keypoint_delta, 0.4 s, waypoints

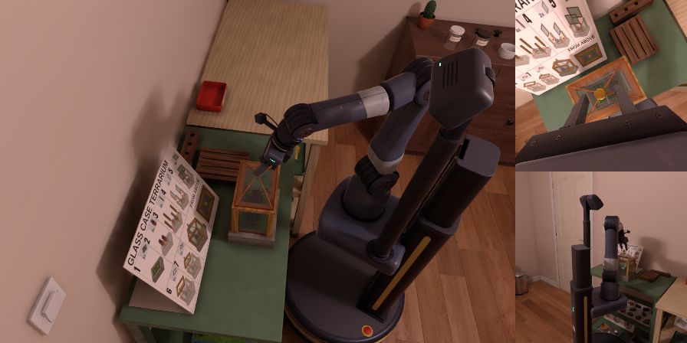R 53 858 740, -39 91 12, 30 0 95, 50. Base. Camera 1143, 4 77 64, 100 -5 0

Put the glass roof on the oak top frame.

R550446509489501462513501539 B500500500
